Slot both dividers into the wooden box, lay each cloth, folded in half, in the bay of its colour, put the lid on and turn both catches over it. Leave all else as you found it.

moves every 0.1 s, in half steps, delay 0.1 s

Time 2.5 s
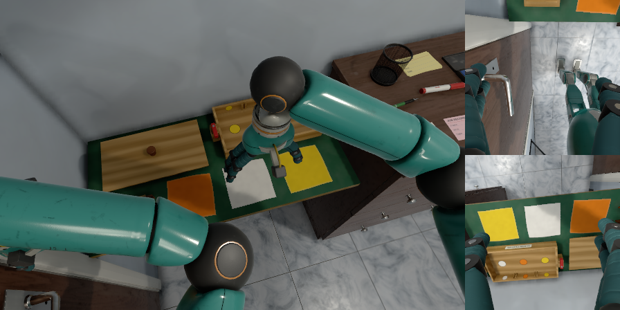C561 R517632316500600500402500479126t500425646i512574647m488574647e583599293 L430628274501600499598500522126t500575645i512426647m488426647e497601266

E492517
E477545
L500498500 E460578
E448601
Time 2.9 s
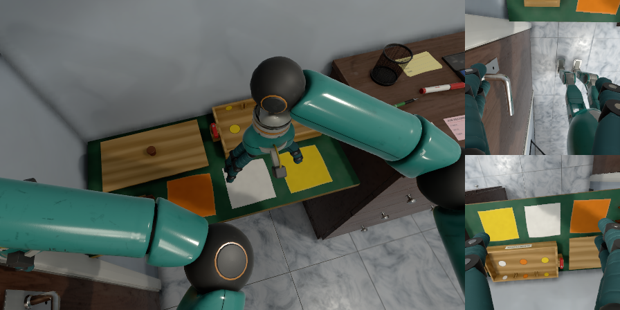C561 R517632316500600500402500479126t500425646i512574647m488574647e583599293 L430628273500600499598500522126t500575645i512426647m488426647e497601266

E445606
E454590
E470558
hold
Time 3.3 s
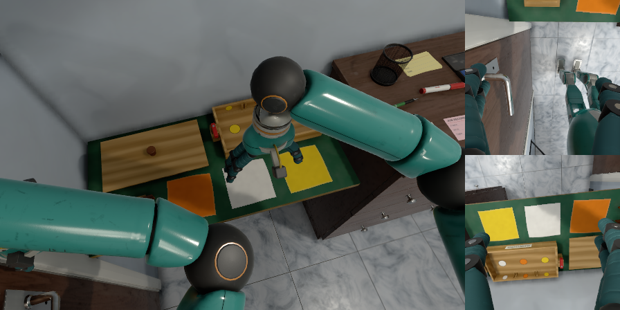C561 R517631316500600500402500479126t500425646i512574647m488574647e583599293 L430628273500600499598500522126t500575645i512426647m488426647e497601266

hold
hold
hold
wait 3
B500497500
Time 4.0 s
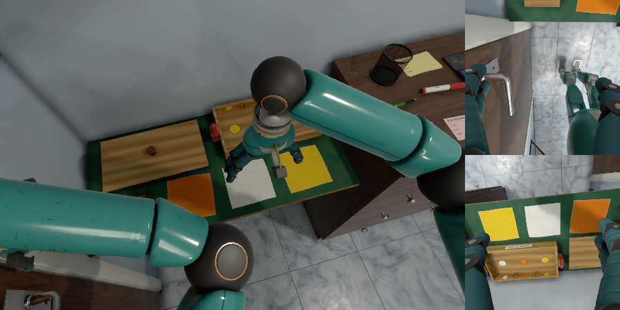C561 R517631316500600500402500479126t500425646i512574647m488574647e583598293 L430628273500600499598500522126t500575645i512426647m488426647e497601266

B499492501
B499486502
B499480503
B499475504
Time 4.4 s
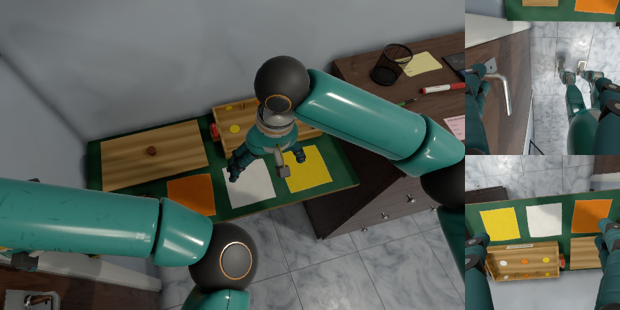C561 R520631317500600500402500479126t500425646i512574647m488574647e588598294 L433628273501600499597500522126t500575645i512426647m488426647e502601266

B498471504
B498467504
B498465505
B498464505
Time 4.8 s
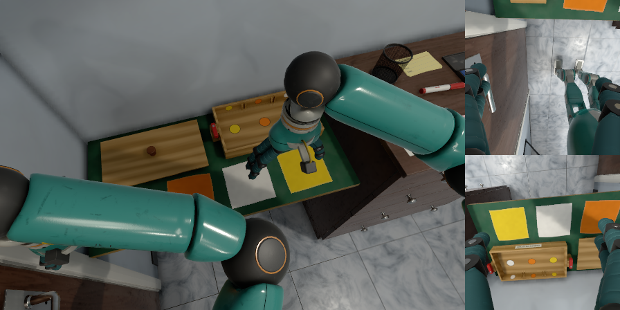C561 R530631318500600500403500478126t500425646i512574647m488574647e597598296 L444628274501600499597500523126t500575645i512426647m488426647e511601268

B497465505
B498466505
B498467505
B498470504
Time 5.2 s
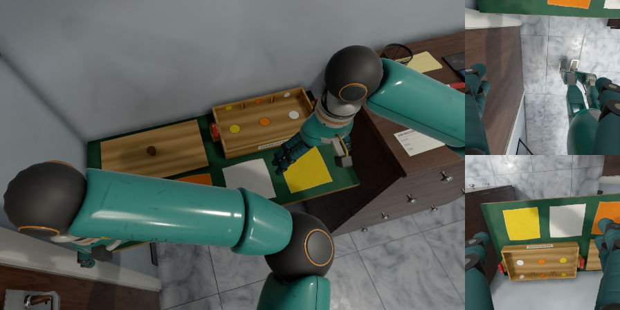C561 R544631320500600500403500476126t500425646i512574647m488574647e610598299 L458628275500600499597500525126t500575645i512426647m488426647e525601270

B498474503
B499478503
B499483503
B499489502
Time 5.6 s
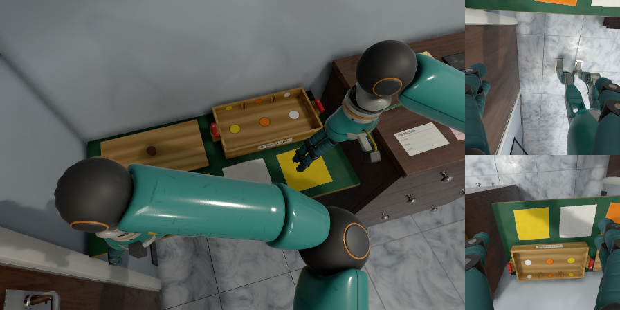C561 R554631322500600500403500475126t500425646i512574647m488574647e621598302 L469628276500600499597500526126t500575645i512426647m488426647e535601271

hold
hold
hold
hold
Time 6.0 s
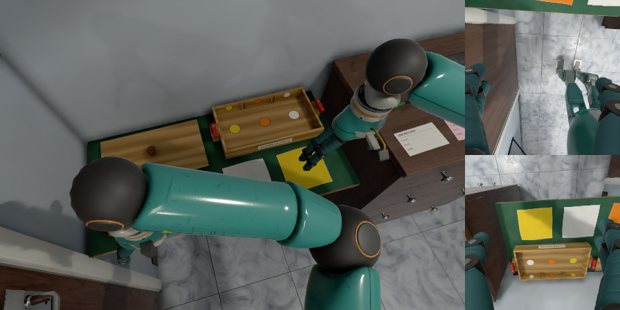C561 R556631323500600500403500475126t500425646i512574647m488574647e623598302 L471628276500600499597500526126t500575645i512426647m488426647e538601272

hold
R507502496500496500500t500502500i500498500m500498500 L491498510502504509500t500497500i500503500m500503500e507494498
R511504490500492500500t500511500i500489500m500489500e516494502 L475496522504508518500t500489500i500511500m500511500e509496498
R514506487500488500500t500512500i500488500m500488500e524492502 L461494537507510527500t500488500i500512500m500512500e509508498
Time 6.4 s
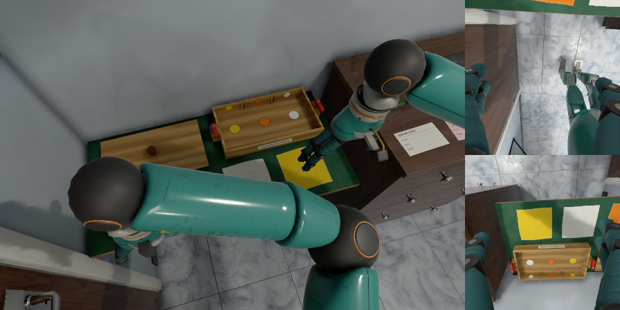C561 R556631322500600500404500474126t500426646i512573647m488573647e624599303 L470628277498600500597502525126t500574646i512427647m488427647e538601271

R516508486500484500500t500510499i500489499m500489499e527492501 L452492549509512536500t500490500i500511500m500511500e508518500
R521510483500482500500t500507499i500490499m500490499e533490500 L446488562510516542500t500493500i500511500m500511500
R525512478500480500500t500506500i500489500m500489500e537486500 L444484570511520546500t500494500i500511500m500511500
R527512476500478500500t500506500i500488500m500488500e540484498 L443484574512520547500t500494500i500511500m500511500
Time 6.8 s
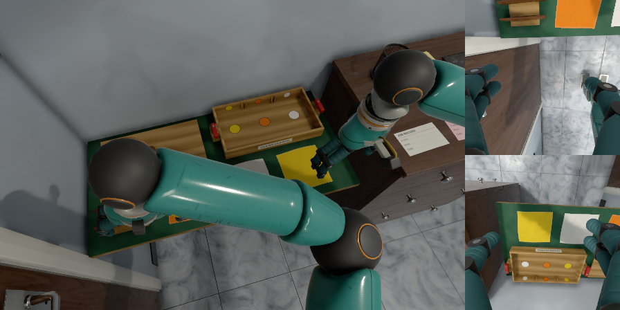C561 R560633319500600501407500463102t500439645i512558647m488558647e630597303 L460626287474596507596524517102t500561646i512441647m488441647e540603271

R529514477500476500500t500506500i500487500m500487500e540484498 L445482574512520547500t500494500i500511500m500511500
R529514477498476499500t500508500i500488500m500488500e537494500 L449482575511520546500t500493500i500511500m500511500
R527512476498476499500t500508500i500488500m500488500 L452482578511520546500t500492500i500511500m500511500
R527512476500476500500t500509500i500488500m500488500 L457482578511522544500t500491500i500512500m500512500
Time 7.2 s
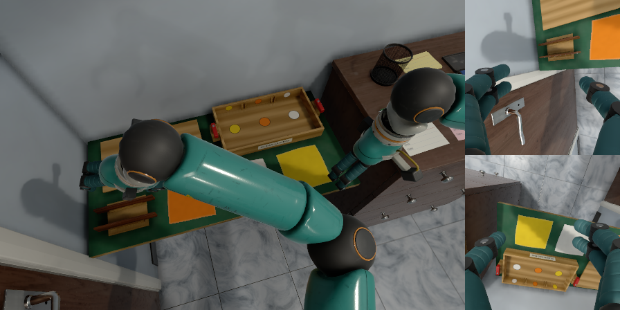C561 R566636314500600501415500448080t500447646i512544646m488544646e638594303 L447622304446582520584554506081t500554646i512455647m488455647e540611271

R527512476500476500500t500509500i500495500m500495500 L459484576511522546500t500491500i500512500m500512500
R529512477500476500500t500509500i500495500m500495500 L466486574509522546500t500491500i500512500m500512500
R529514477500476500500t500509500i500496500m500496500 L471488571509522546500t500492500i500512500m500512500
R529514477498478499500t500501500i500499500m500499500 L476490568509522546500t500489500i500506500m500506500
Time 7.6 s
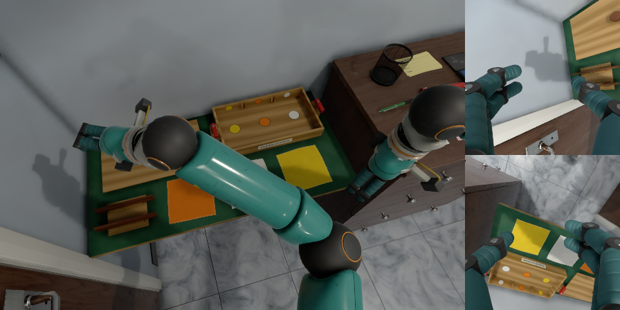C561 R572639309500600501426500433060t500457646i512534647m488534647e645596302 L438618321427558535562579499057t500543646i512469647m488469647e539620271

R527512476498478499500t500508499i500492499m500492499 L481494565507520545500t500488500i500506500m500506500e492548490
R527512476500476500500t500503500i500499500m500499500 L487498559507520545500t500487500
R527512476500476500500t500505500 L491500551507518545500t500497499i500504499m500504499
R527516476499476498500t500505500i500498500m500498500 L493510544505516545500t500488496i500511497m500511497
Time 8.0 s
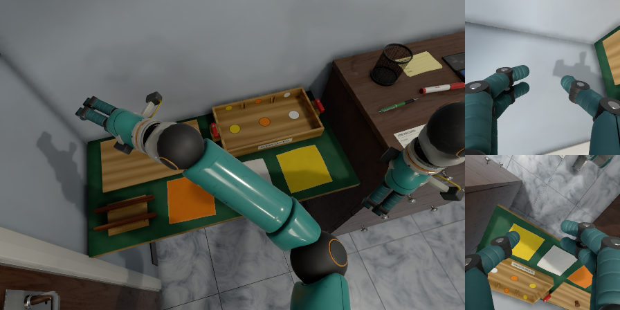C561 R578641304499600501439500421047t500465645i512529646m488529646e651598301 L433615335418530549532595496036t500530646i512477647m488477647e537630269

R529514477501476498500t500514497i500490498m500490498 L494508538505516545500t500495499i500503499m500503499
R529512477500476500500t500502500i500501500m500501500 L497512528503516542500t500487497i500507498m500507498
R527512476500478500500 L503516521503514542500t500501501i500495501m500495501
R527514476500478500500 L506518518503514544500
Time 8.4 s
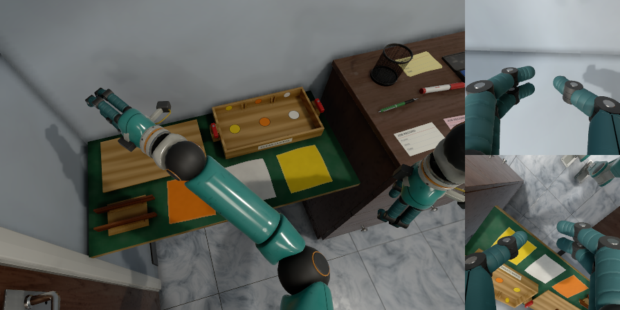C561 R584645298500600500454500411034t500474644i512525646m488525646e658600300 L432617343419502559500600497020t500520644i512483645m488483645e532644265

R529514477500476500500 L509520515503514544500
R527512476498476499500 L513522512501516542500t500502501
R527512476498476499500t500499500 L518522509501516544500
R527514476500476500500 L523526508500520546500
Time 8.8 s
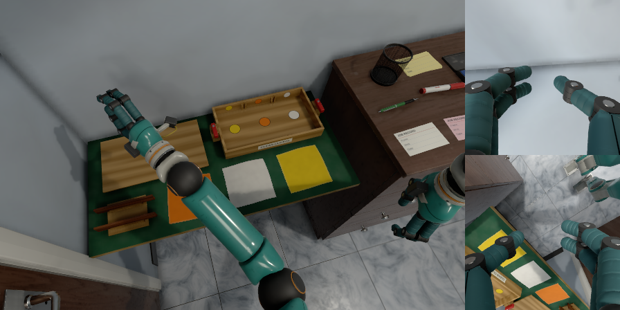C561 R590647293500600500470500405045t500469645i512530646m488530646e664602298 L434620347430476567468595500027t500523645i512479646m488479646e522660257

R529514477500476500500 L527528507498524545500
R527514476500478500500 L531532506496526545500
R527512476501478498500 L538530506496530547500
R526512480501478498500e524498488 L542532507492534545500
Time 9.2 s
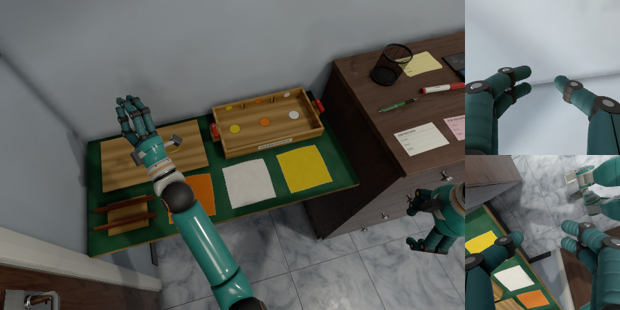C561 R597651287500600500489500401046t500468645i512531646m488531646e671604295 L442625349456455578436576508027t500523645i512479646m488479646e500674240

R524512481500480500500e524496488 L542534505488536546500
R519510482498484499500 L543532503486538546500
R516508486498486499500 L545532502484538545500
R511504490500490500500 L544524497482540545500
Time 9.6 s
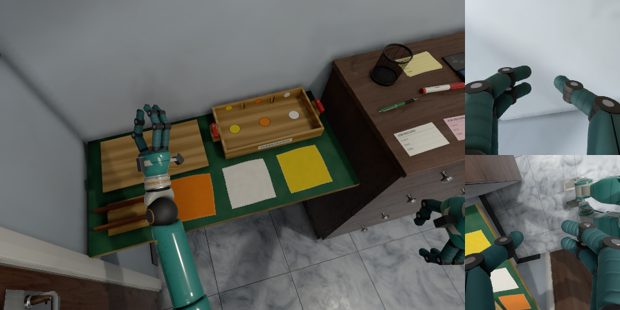C561 R601653283500600500502500400046t500468645i512531646m488531646e675604293 L451632350490453588420556520027t500523645i512479646m488479646e483673230

R508504492500492500500 L543526495478540544500
L542524490476540543500
L540520488474540545500
L539518485472538544500
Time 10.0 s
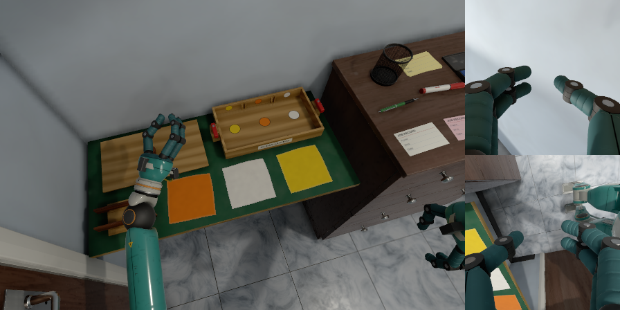C561 R603653282500600500508500400046t500468645i512531646m488531646e676604292 L463639349534473590414530541027t500523645i512479646m488479646e460657224

L538518483472536542500
L539518479470534542500
L540516475468532541500
L540514473468530541500
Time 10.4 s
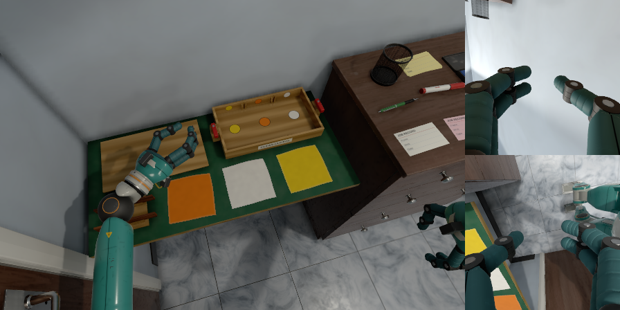C561 R603653282500600500508500400046t500468645i512531646m488531646e676604292 L472643345558502582419516557027t500523645i512479646m488479646e453644224

L541516471468530541500
L541516469470528542500e494436521
L542516468470526542500e500442523
L542516466470526544500e502444523
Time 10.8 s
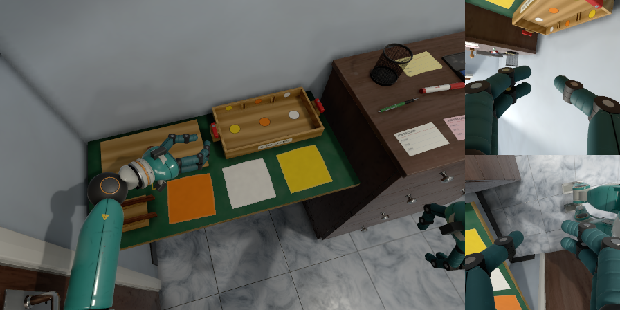C561 R603653282500600500508500400046t500468645i512531646m488531646e676603292 L482648337567543560431506573027t500523645i512479646m488479646e449625228

L543520462470524544500e505446526
L542522459470524544500
L542516457472522544500
L543524454472522544500
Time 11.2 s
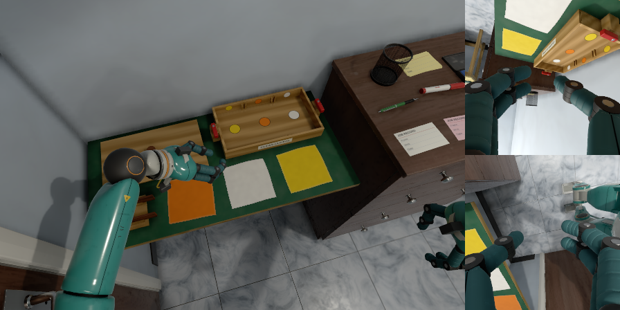C561 R603653282500600500508500400046t500468645i512531646m488531646e676603292 L490653330559571539443503582027t500523645i512479646m488479646e450617232

L542522451472522544500
L541524447473522547500
L540524444475522547500
L536524441475520547500
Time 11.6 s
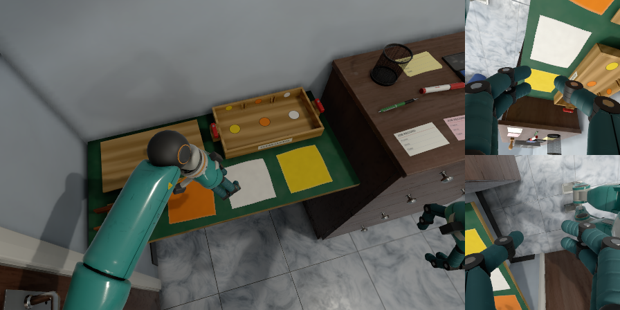C561 R603653282500600500508500400046t500468645i512531646m488531646e676603292 L499660316531594512458503591027t500523645i512479646m488479646e455608241

L532524440477520548500
L528522441479520546500e532472537
L520518447482518543500e533474533
L513512458487514534500
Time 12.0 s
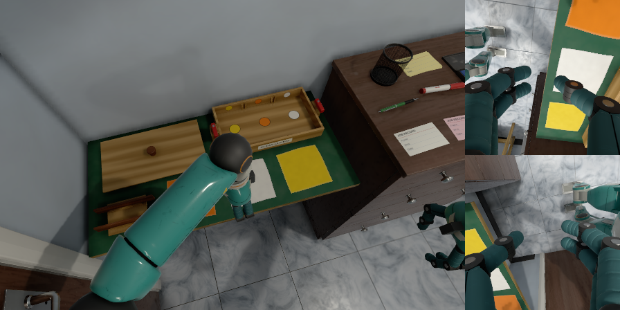C561 R603653282500600500508500400046t500468645i512531646m488531646e676604292 L504664305501600496469504595027t500523645i512479646m488479646e460604246

R500500500 L508506471492510523500
L504506485495506511500
L499502496499502504500
L500500500
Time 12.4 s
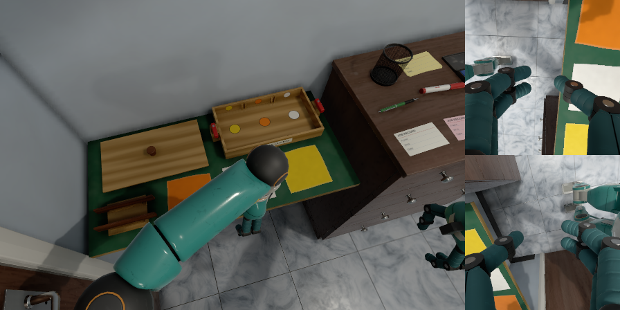C561 R603654282500600500508500400046t500468645i512531646m488531646e676604292 L506666298481598490476505597027t500523645i512479646m488479646e464601250

hold
B501500500
B507500500
B518501500
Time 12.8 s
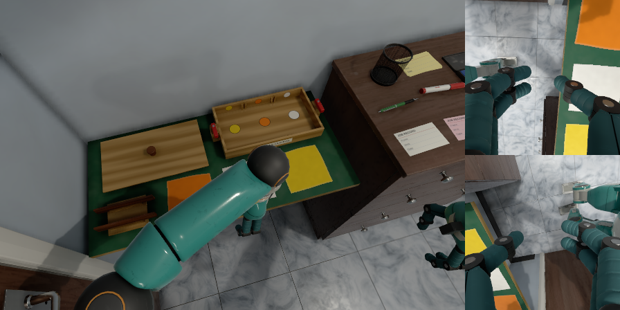C561 R603653282500600500508500400046t500468645i512531646m488531646e676604293 L506666298481598490476505597027t500523645i512479646m488479646e464601251

B531501501
B543500501
B552500501
B559500501
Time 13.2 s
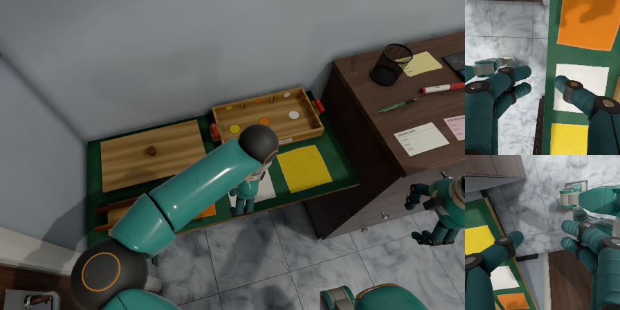C561 R598654299500600500509500400046t500468645i512531646m488531646e671604310 L501666315481598490476505597027t500523645i512479646m488479646e459602267

B563501501
B564501501
B562501501
B557500501
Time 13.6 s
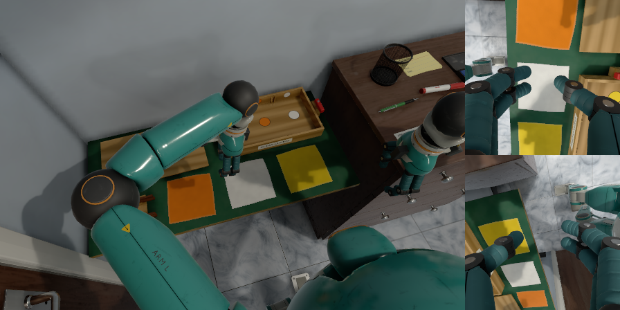C561 R591654323500600500509500400046t500468645i512531646m488531646e666604330 L494666338482598490475505597027t500523645i512479646m488479646e454601287

B549500501
B540500501
B528500501
B516500500
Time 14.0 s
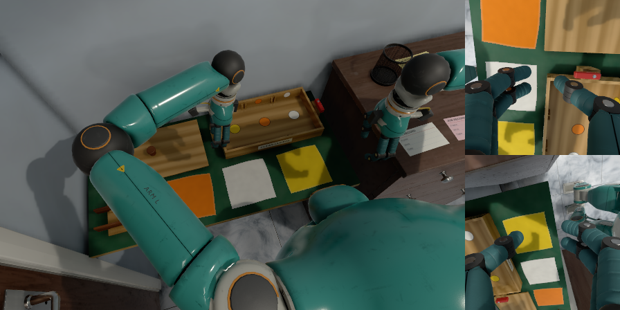C561 R585654343500600500509500400046t500468645i512531646m488531646e659604351 L488666358482598490475505597027t500523645i512479646m488479646e448601308

hold
hold
hold
hold
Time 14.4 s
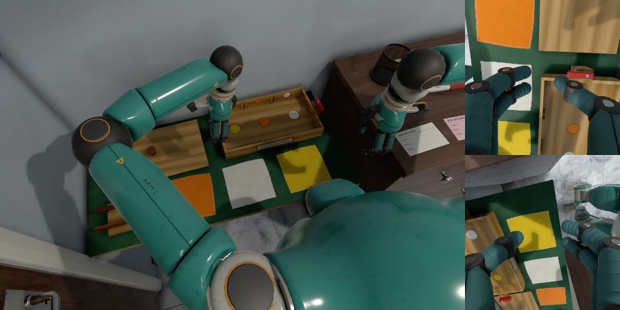C561 R585653344500600500509500400046t500468645i512531646m488531646e658604355 L488666359481598490475505597027t500523645i512479646m488479646e447601312

hold
hold
hold
hold
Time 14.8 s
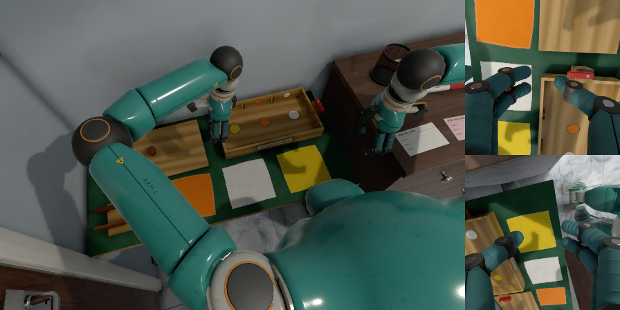C561 R585654344500600500509500400046t500468645i512531646m488531646e658604355 L488666360482598490475505597027t500523645i512479646m488479646e447601312

L482504489
L461510477
L437512464
L421514456
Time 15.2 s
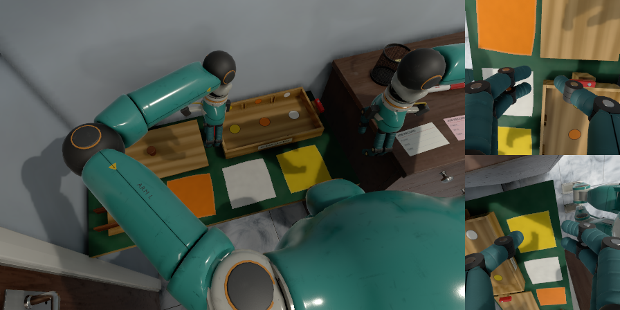C561 R585654344500600500509500400046t500468645i512531646m488531646e658604355 L482667356482598490475505597027t500523645i512479646m488479646e444602309

L410518451
L408518448
L407518446
L407518446
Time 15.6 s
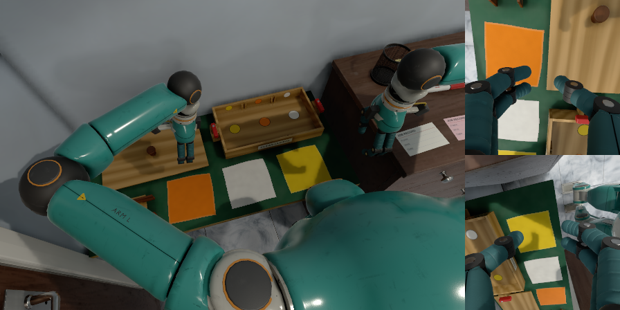C561 R585654344500600500509500400046t500468645i512531646m488531646e658604355 L463671346482598490475505597027t500523645i512479646m488479646e433601293

L405518447
L406518448
L407518446
L407518446
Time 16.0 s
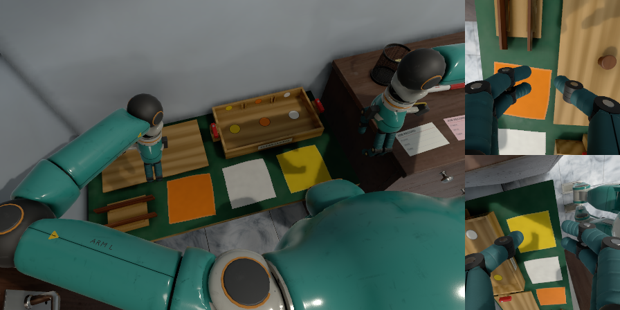C561 R585654344500600500509500400046t500468645i512531646m488531646e658604355 L443675334482598490475505597027t500523645i512479646m488479646e425600275

L405518447
L406518448
L416516450
L425514457
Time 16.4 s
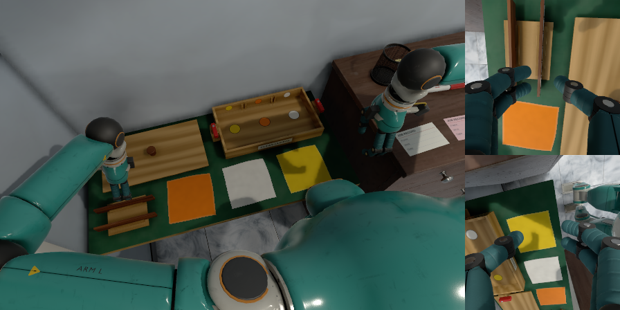C561 R585654344500600500509500400046t500468645i512531646m488531646e658604355 L422679323482598490475505597027t500523645i512479646m488479646e423597260

L442510468499500502500
L463508477
L480504488
hold
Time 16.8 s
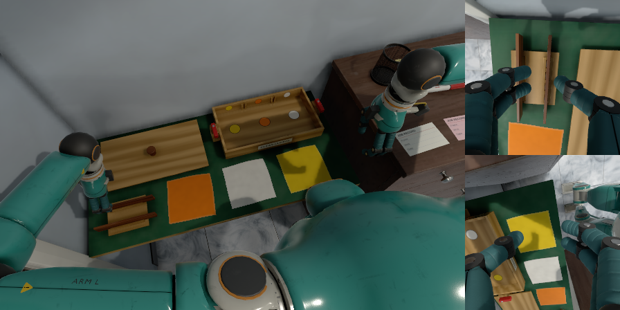C561 R585654344500600500509500400046t500468645i512531646m488531646e658604355 L411681316481598490475505597027t500523645i512479646m488479646e423596253

hold
hold
L511516507e500498515
L520534512e499506520
L527544516
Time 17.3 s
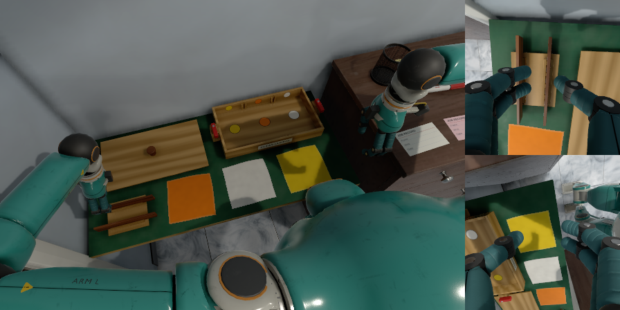C561 R585653344500600500509500400046t500468645i512531646m488531646e658603355 L413683317481598490475505597027t500523645i512479646m488479646e423596255

L525552513
L518546511
L511540505
L504534501
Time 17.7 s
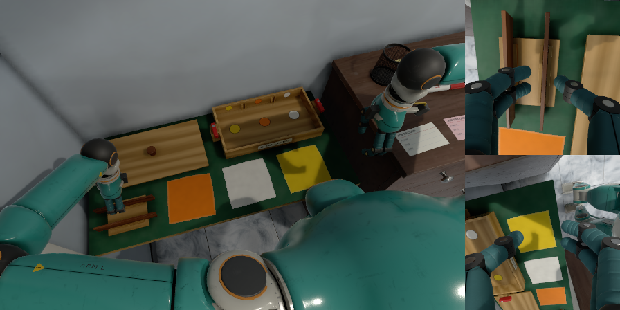C561 R585654344500600500509500400046t500468645i512531646m488531646e658604355 L417693320481598490475505597027t500523645i512479646m488479646e423601260

L500530500
L498518499
hold
hold
